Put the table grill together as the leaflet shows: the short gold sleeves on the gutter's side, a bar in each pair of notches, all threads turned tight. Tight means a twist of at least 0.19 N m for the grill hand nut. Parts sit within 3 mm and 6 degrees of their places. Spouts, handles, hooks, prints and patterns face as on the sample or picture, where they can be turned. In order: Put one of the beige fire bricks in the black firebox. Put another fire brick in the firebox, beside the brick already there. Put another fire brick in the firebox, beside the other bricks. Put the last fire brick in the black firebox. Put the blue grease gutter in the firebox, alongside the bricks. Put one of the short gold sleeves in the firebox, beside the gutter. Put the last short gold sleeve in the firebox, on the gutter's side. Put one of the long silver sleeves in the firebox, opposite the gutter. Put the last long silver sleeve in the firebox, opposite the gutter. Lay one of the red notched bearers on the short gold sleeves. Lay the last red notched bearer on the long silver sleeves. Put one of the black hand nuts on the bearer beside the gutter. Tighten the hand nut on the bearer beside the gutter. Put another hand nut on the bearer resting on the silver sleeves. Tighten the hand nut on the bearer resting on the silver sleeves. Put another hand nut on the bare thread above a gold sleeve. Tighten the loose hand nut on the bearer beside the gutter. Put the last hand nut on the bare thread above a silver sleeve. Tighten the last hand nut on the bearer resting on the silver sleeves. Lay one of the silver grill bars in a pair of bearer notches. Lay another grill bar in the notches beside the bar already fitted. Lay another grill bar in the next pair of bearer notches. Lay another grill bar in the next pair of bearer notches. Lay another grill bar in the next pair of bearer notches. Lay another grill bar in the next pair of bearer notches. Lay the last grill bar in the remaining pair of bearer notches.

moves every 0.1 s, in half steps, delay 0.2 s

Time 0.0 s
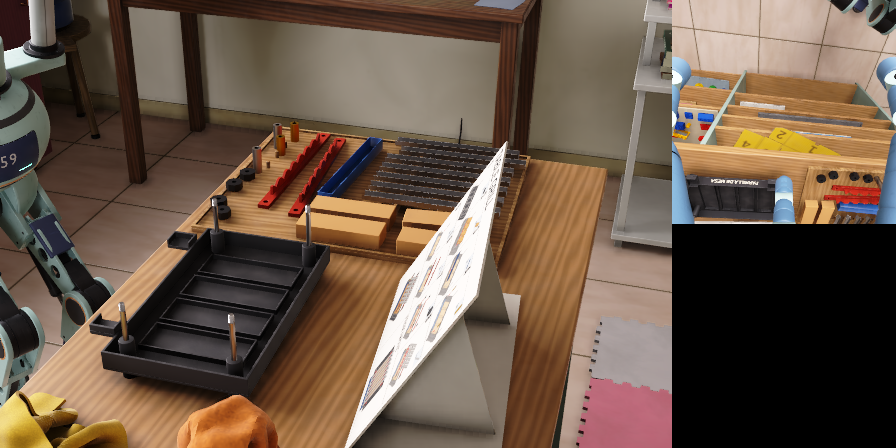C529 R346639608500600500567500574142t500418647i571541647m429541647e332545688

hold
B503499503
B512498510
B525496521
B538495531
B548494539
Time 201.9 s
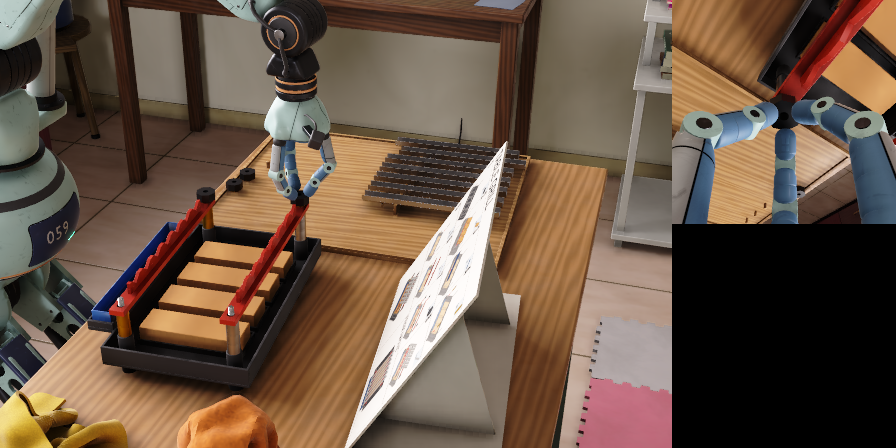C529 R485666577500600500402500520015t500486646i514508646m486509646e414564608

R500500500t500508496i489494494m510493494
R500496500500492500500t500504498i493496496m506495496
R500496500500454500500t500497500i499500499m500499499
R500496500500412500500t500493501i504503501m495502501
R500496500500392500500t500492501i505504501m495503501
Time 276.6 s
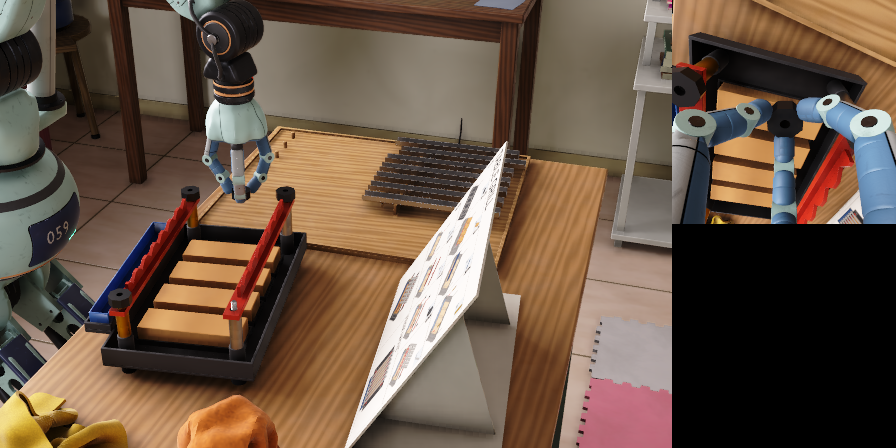C529 R462669581500600501592500461023t500481646i518510646m482510646e401554612

R506478394500462500500i487494494m513491493
R506478394500464500500
R506478394498464499500
R506480394497462500500
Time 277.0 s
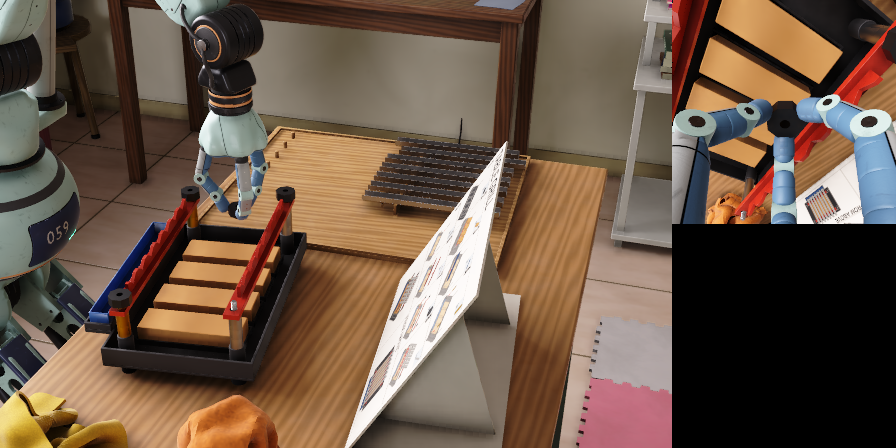C529 R463664558500600501599500488023t500481646i517510646m482510646e404558603

R506482394497462500500
R506484391498462499500
R504486393500464500500
R505490396500464500500
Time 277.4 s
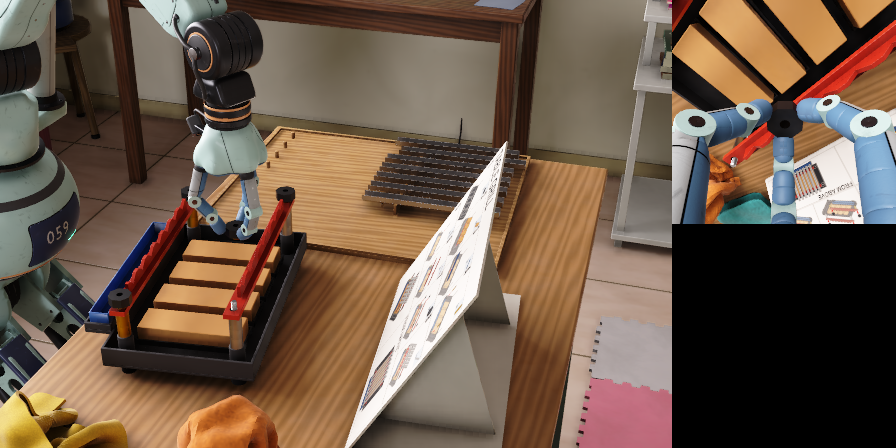C529 R464660535500600500599500516023t500481646i517510646m482510646e407566592

R506496404498468499500
R504510431498476499500
R502522463497486500500
R503516487
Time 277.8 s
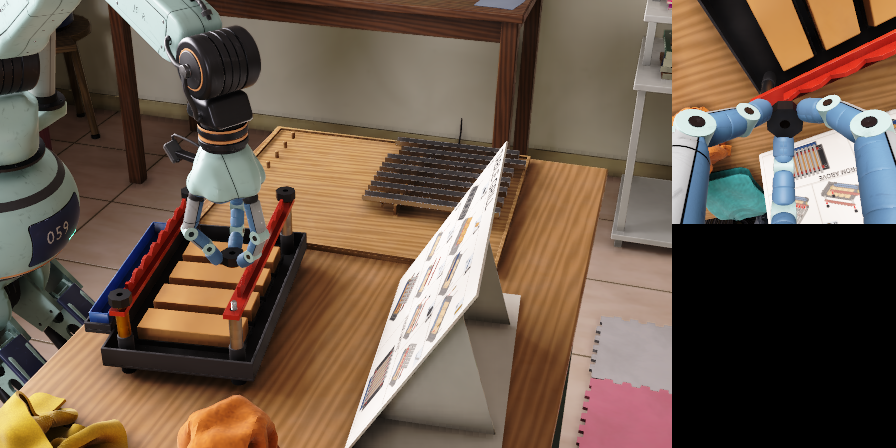C529 R465657512500600501591500541023t500481646i517510646m482510646e411580577

R503504497498500499500
R500500500
hold
R500502500
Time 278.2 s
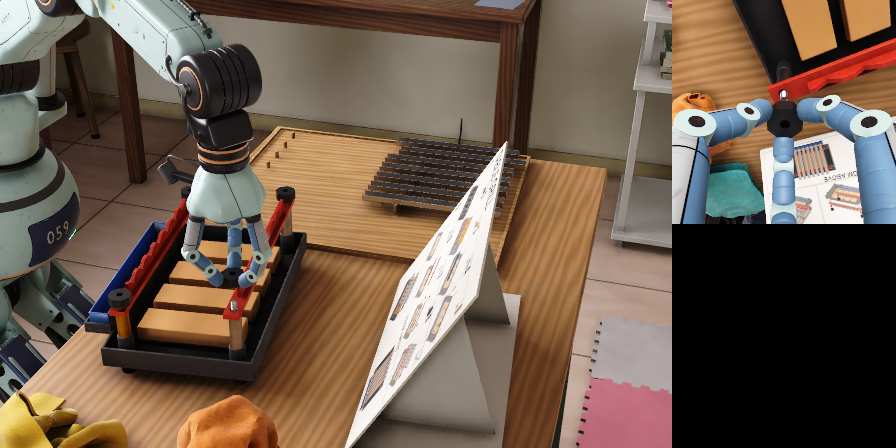C529 R466660507500600500588500547023t500481646i517510646m482510646e412586574

R500514500498500499500
R499524502
R500524500
R500520500
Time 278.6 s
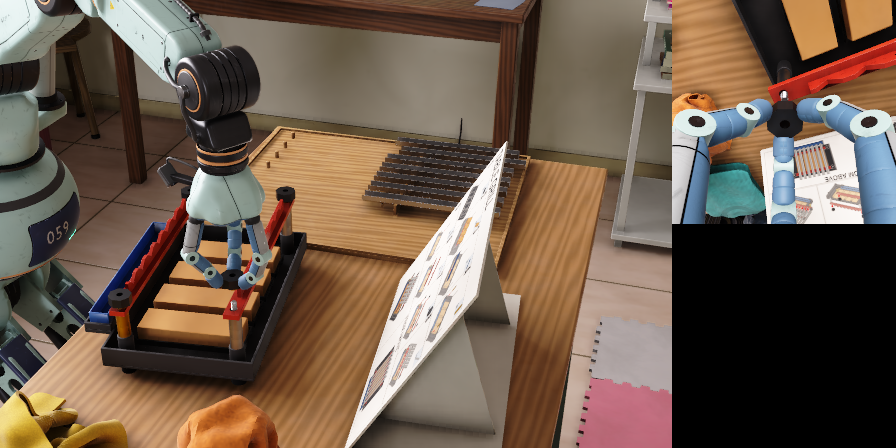C529 R466662507501600500589500547023t500481646i517510646m482510646e412585574

R500516500
R500514500
R500514500
R500514500
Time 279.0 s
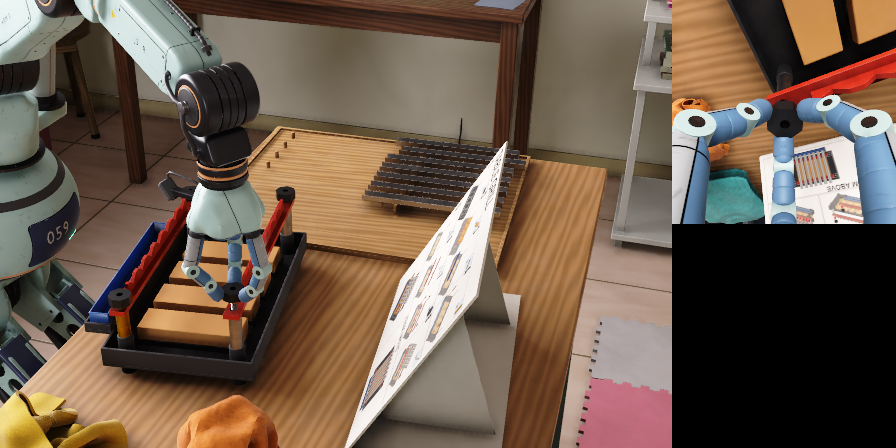C529 R466666507501600499588500547023t500481646i517510646m482510646e412586574

hold
hold
R500504500i488495495m514492493
hold
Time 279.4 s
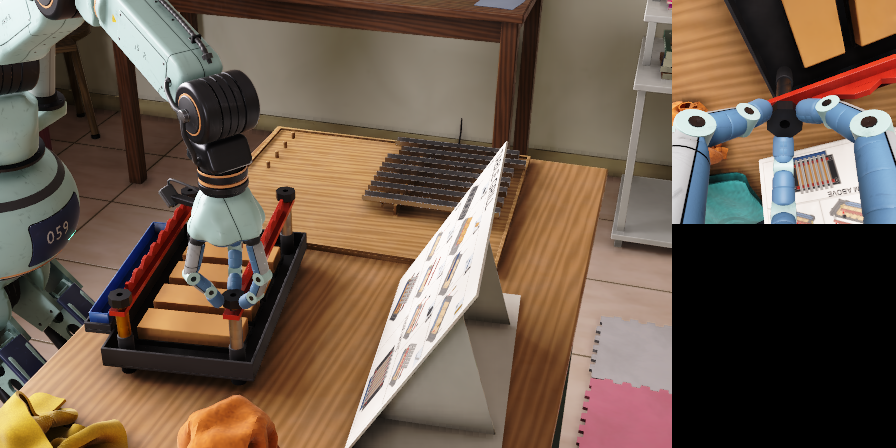C529 R466668507501600500588499547023t500481646i517510645m482510646e412586573

Rt500508497i491496497m511494495
R500502500t500503499i497499499m504498498
R500498500t500499500i501500500m499501500
R502490501t500497500i503502500m498502500
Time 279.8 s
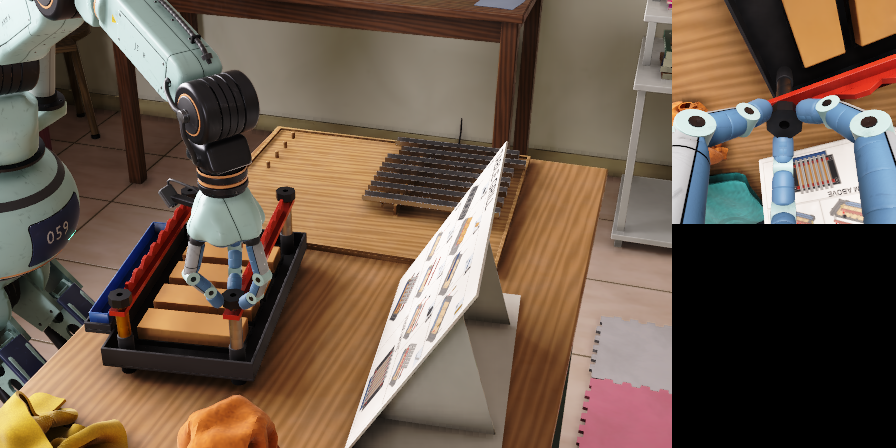C529 R466668507501600500588499547023t500481646i517510645m482510646e412586573

R503482500500492503500m498501500
R503484500500458503500
R500494500500420500500t500498500
R500498500500402500500i501500501m500501500
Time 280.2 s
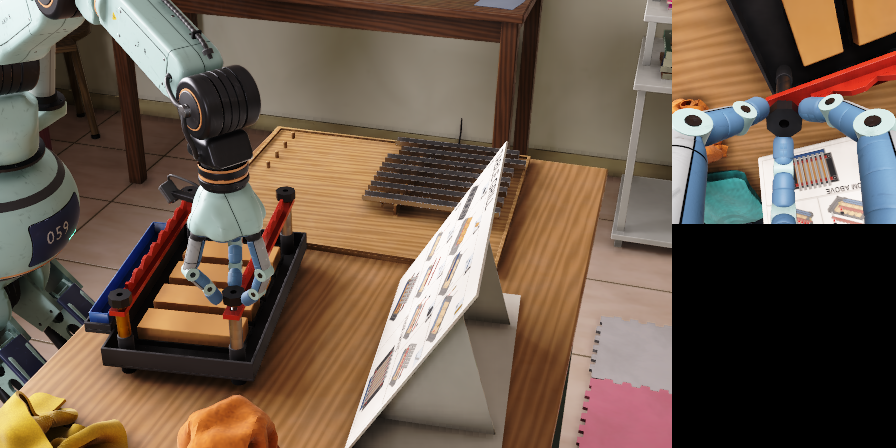C529 R466666507500600500587500549029t500478646i519511645m479511647e412587573

R500500500500398500500t500498500i501501501m500501500
R500502500500398500500i501501501
R500500500500398500500
R500500500500398500500i501500500
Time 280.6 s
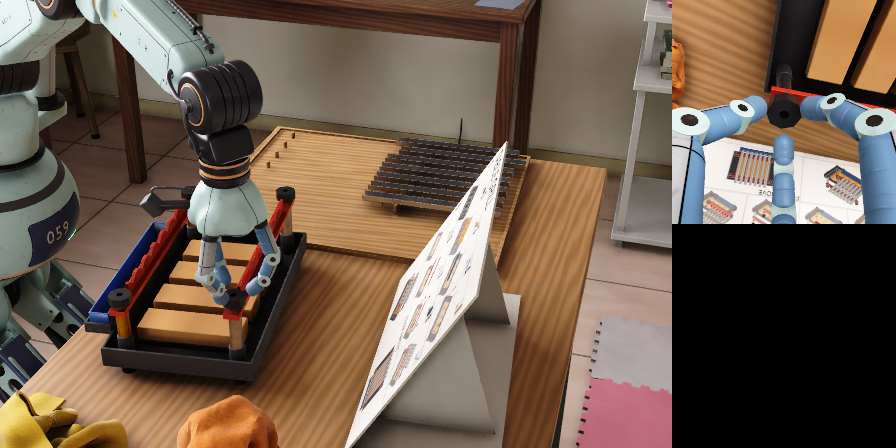C529 R466665507500600500539500592032t500476646i520512646m479512647e412587573

R500500500500404500500
R500500500500440500500
hold
hold
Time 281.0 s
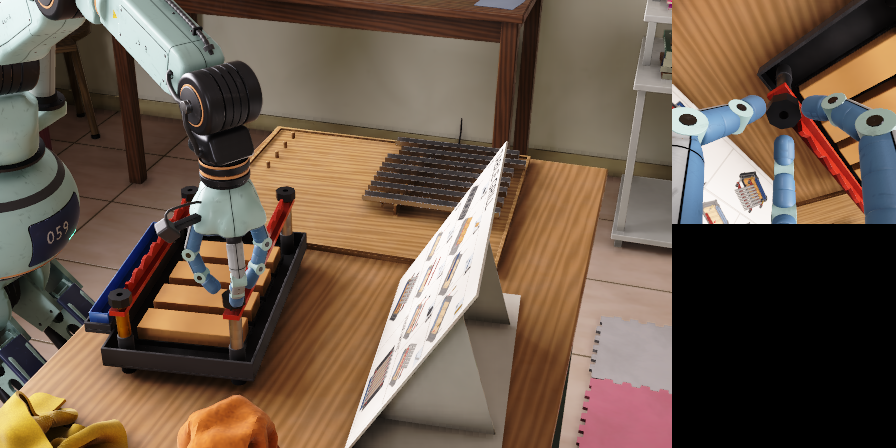C529 R466665507500600500466500594033t500475646i521512646m479512647e412586573

R500500500500500500500
hold
Rt500505500i496498500m505497500
R500506500
R500510500t500505500i496498500
Rt500505500i496498500m504498500
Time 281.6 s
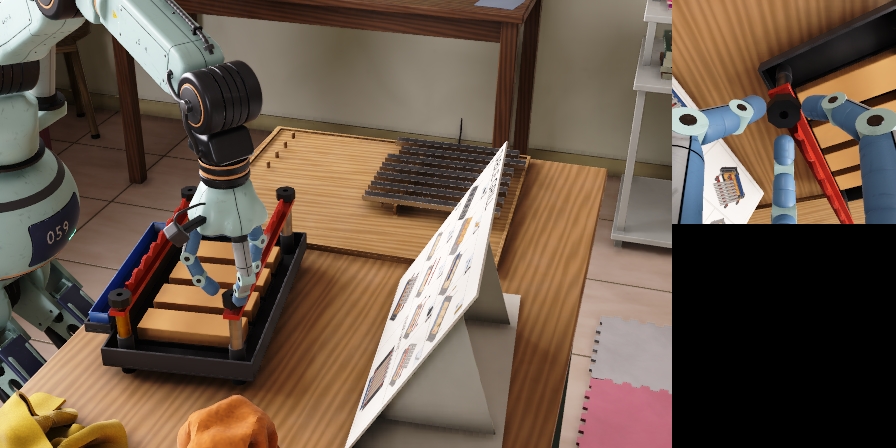C529 R466665507500600500457500590031t500476647i521512646m480512647e412586573

R500502500500508500500t500501500i499500500m501499500
R500502500500546500500t500505498i493496497m508496497
R500502500500588500500m507495496
R500502500500608500500t500506498i492496497m508494496
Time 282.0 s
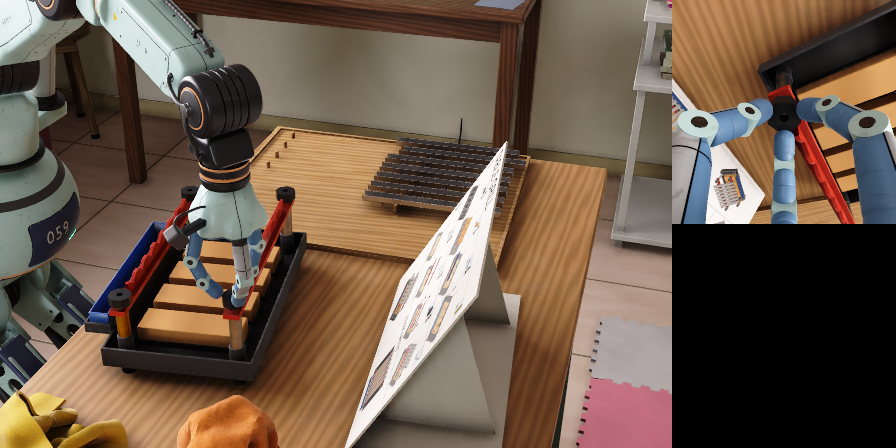C529 R466666507500600500458500591023t500481647i517510647m483510647e412587573

R500504500500614500500
R501504498500612500500t500503499i493497497m508495496
R500504497500612500500t500504499i492496497m509494496
R498504499500614500500t500504498i491496496m510494495
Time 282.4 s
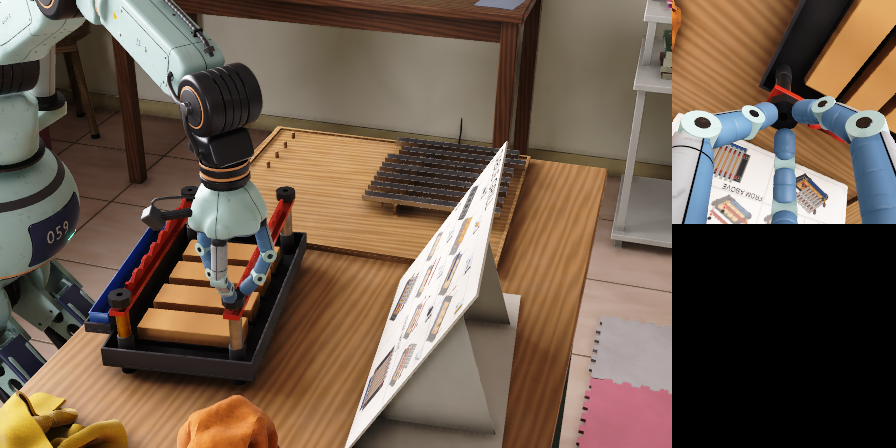C529 R466666507500600500530500595015t500486645i515508646m486509646e412586573

R498504499500614500500t500505497i490495495m511493494
R498504499500614500500t500506497i489494494m512492493
R498504499500612500500t500507497i488494494m513492493
R498504499500612500500t500508496i487493493m514491492
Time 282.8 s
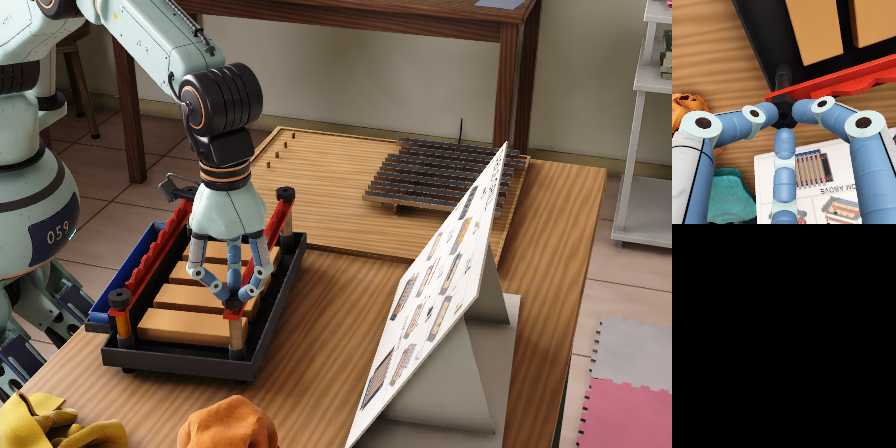C529 R466666507500600499591500542015t500486645i515508646m486509646e412587573

R497504500500614500500t500509496i486493492m515491491
R497504500500614500500i485492492m516490491
R499504502501612498500
R499504502501612498500i486493492m515490491
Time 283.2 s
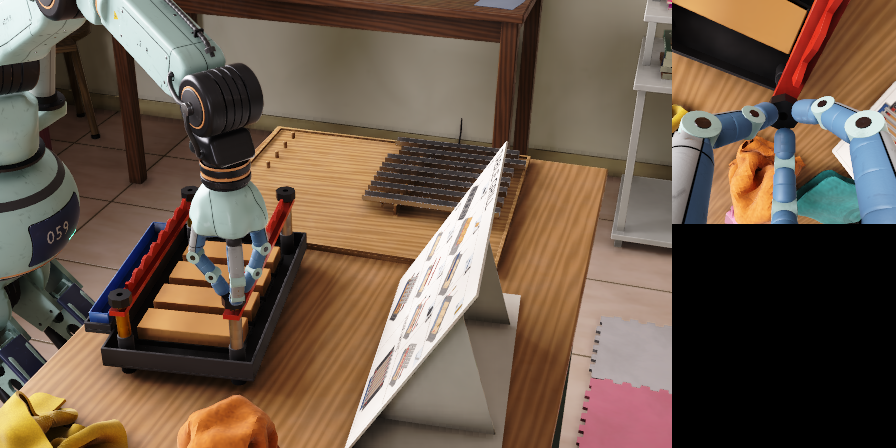C529 R466666507500600499592500461015t500486645i515508646m486509646e412587573

R499504502502612501500t500508496
R499504502502614501500i487493493m514491492
R499504502500612500500t500507496m513491492
R499504502500614500500
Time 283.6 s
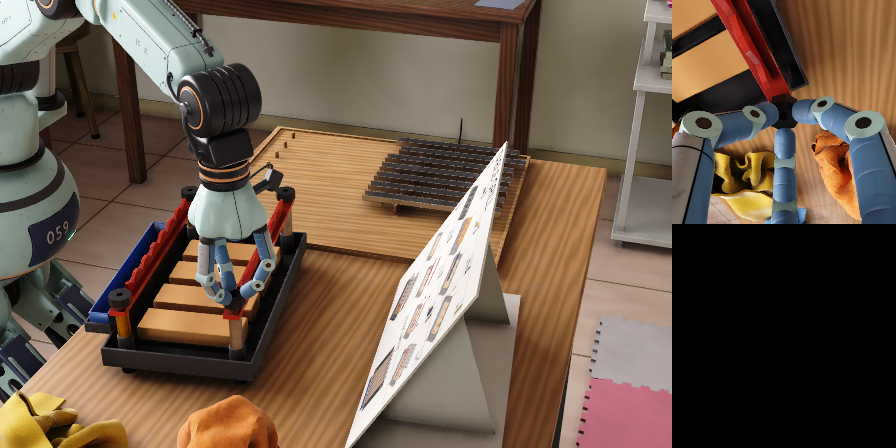C529 R466666507500600500533500406015t500486645i515508646m486509646e412587573

R502504501500612500500i488494493
R502504501500612500500i487493493m514491492
R502504501501612498500t500509496i486493492m515491491
R502504501501614498500i485493492m516490491
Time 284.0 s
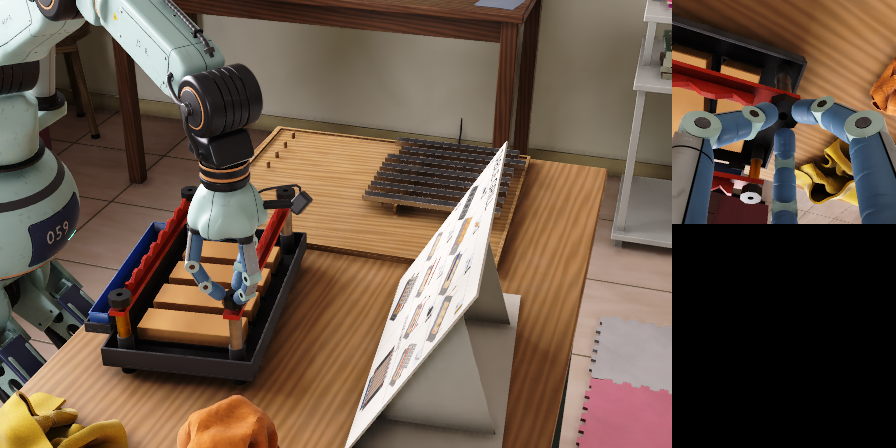C529 R466666507500600500452499412015t500486645i515507646m486509646e412587573

R502504501500612500500
R502504501500612500500m515490491
R502504501500612500500i486493492m515491491
R502504501500612500500
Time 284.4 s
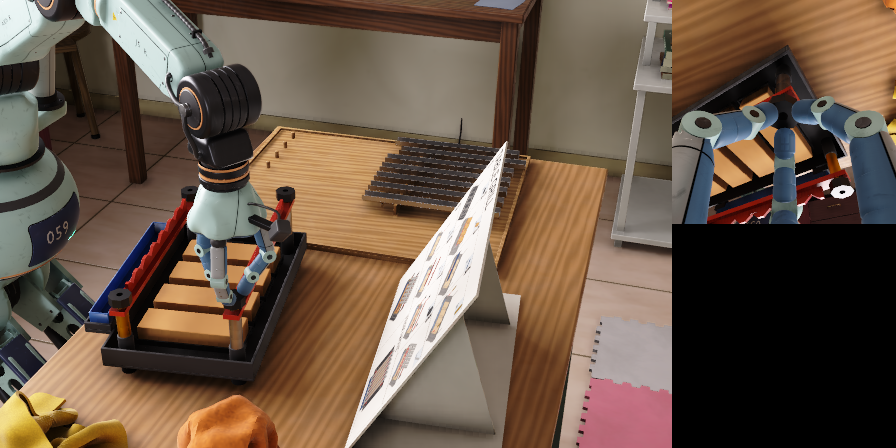C529 R466666507500600500403500477015t500486645i515507646m486509646e412587573

R503504500500604500500
R503504500500566500500t500508496i487493493m514491492
R501504498500524500500
hold
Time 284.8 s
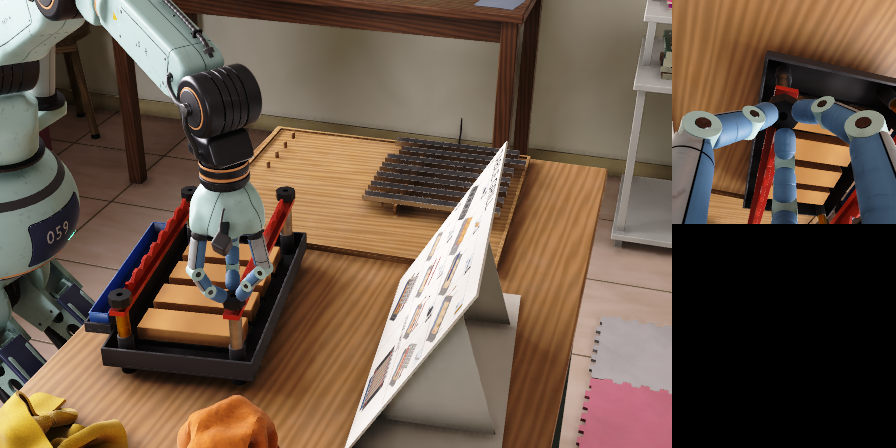C529 R466666507500600500412500547015t500486645i515507646m486509646e412587573

Ri487494493
Rt500507496m513491492
R501500498t500504498i491496496m509494495
R501496498500494500500t500497500i499500499m501499498
R501494498498454499500t500493501i504503500m495502500
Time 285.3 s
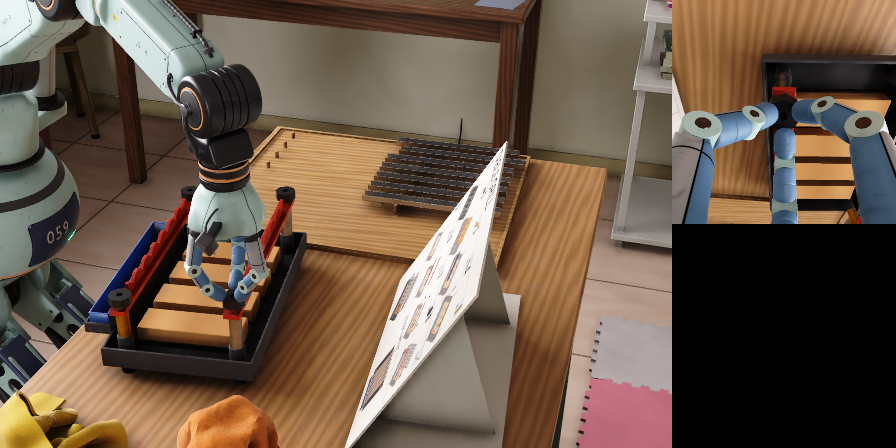C529 R466666507500600500422500563015t500486645i515507646m486509646e412587573

R500496500498412499500t500492502i505503501m494503501
R500498500500394500500i505503501
R500500500500390500500i502502501m498501501
R500500500500388500500i501501500
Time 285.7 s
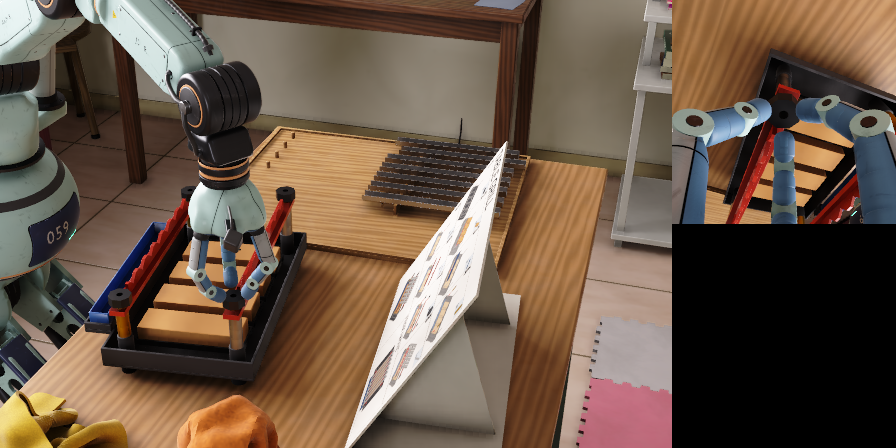C529 R466666507500600500403500524026t500479646i518510646m482511646e412586573

R500500500500390500500
R500500500500390500500
R500502500500388500500
R500500500500390500500
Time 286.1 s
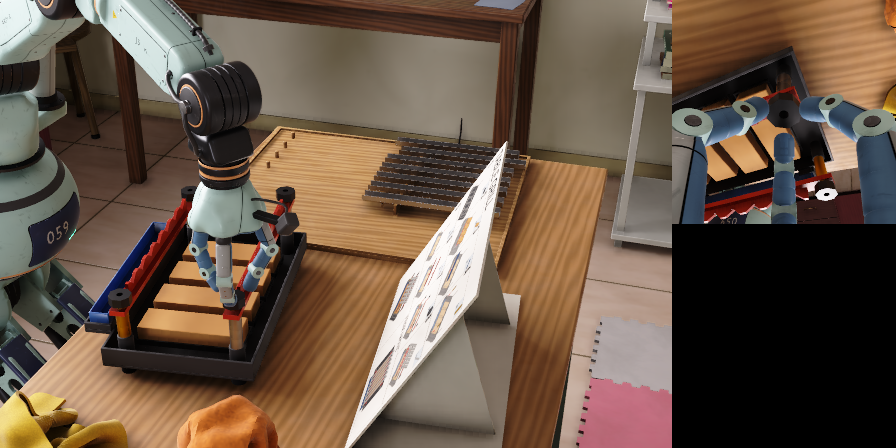C529 R466665507500600500417500444028t500478647i519511646m481511647e412586573

R500500500500390500500
R500500500500386500500
R500500500500388500500
R500500500500388500500
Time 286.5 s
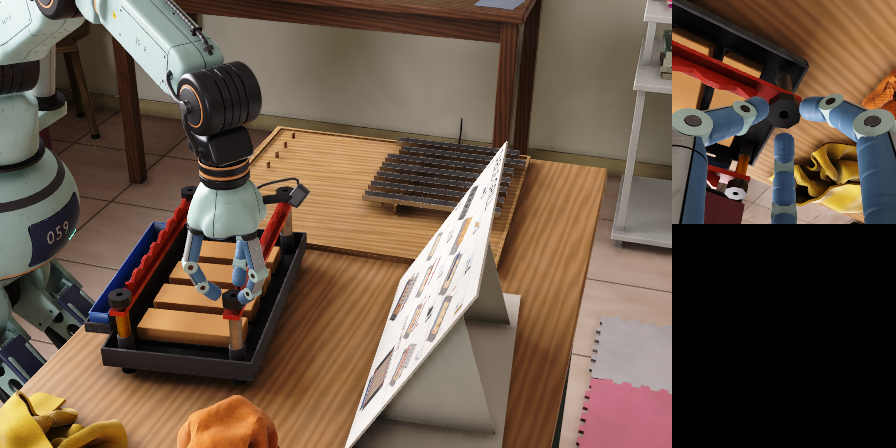C529 R466666507500600500485500401028t500478647i519511646m481511647e412586573

R500500500500388500500
R500500500500388500500
R500500500499388502500
R500500500499388502500
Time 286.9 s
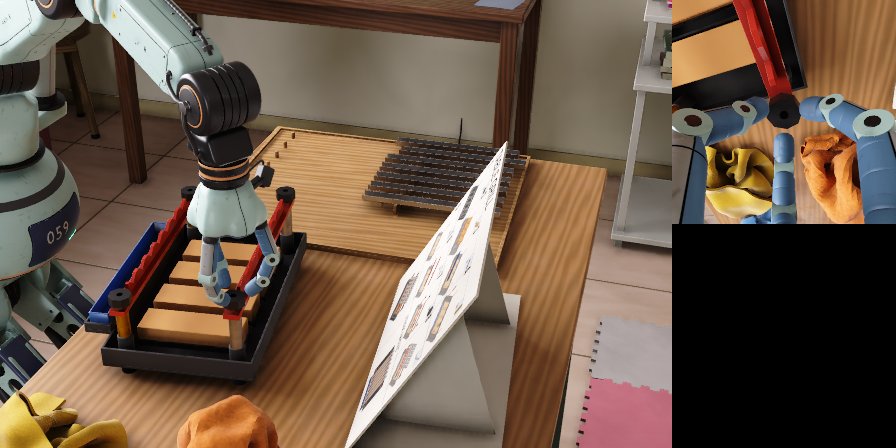C529 R466666507501600500563500423028t500478647i519511646m481511647e412586573

R502500501500390500500
R500500500502390501500
R500500500500390500500
R500500500500388500500
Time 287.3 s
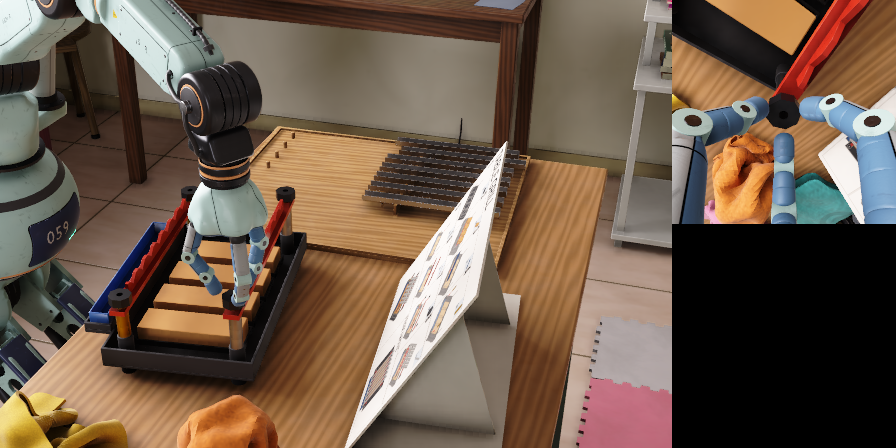C529 R466665507500600500600500495028t500478647i519511646m481511647e412586573

R500500500500388500500
R500500500500388500500
R500500500500388500500
R500500500500388500500
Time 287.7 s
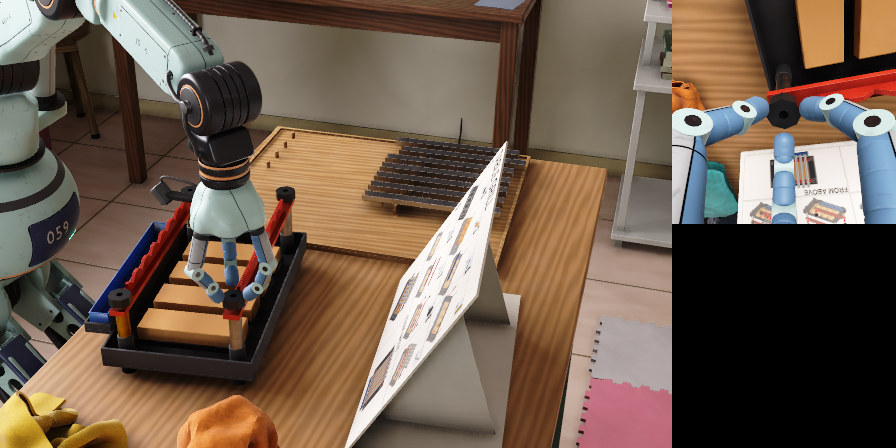C529 R466665507500600500578500563028t500478647i519511646m481511647e412587573

R500500500500390500500
R500500500500388500500
R500500500500396500500
R500500500500434500500
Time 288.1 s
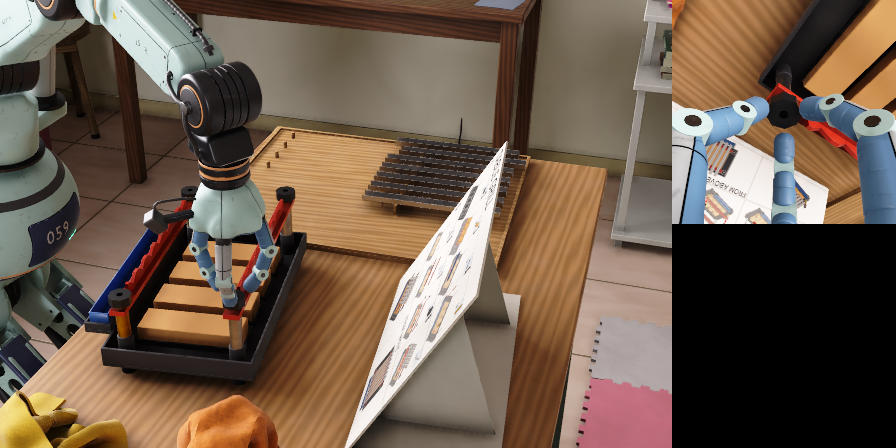C529 R466665507500600500506500600028t500478647i519511646m481511647e412587573

hold
hold
hold
R500506500t500505500i496498500m505497500
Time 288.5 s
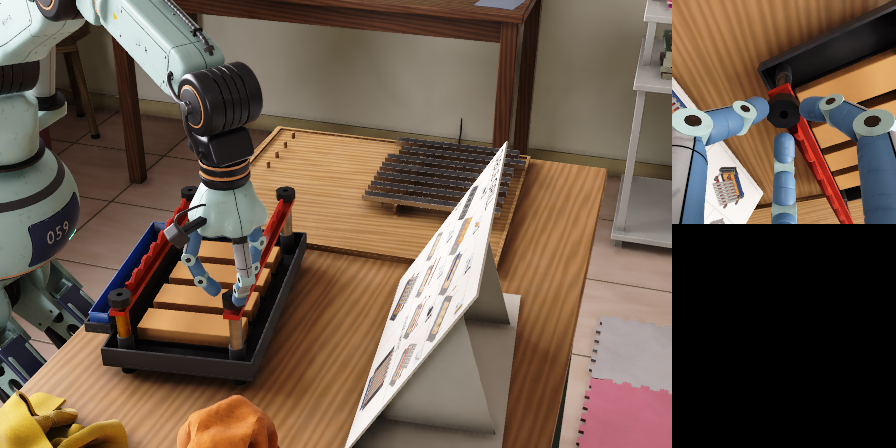C529 R466665507500600500457500590028t500478647i519511646m481511647e412587573

R500510500500508500500
R500506500500546500500t500505500
R500502500500588500500t500504498i497498498m505497497
R500504500500608500500t500506497i494496497m508494496
R500504500500612500500t500506497i493496497m508495496
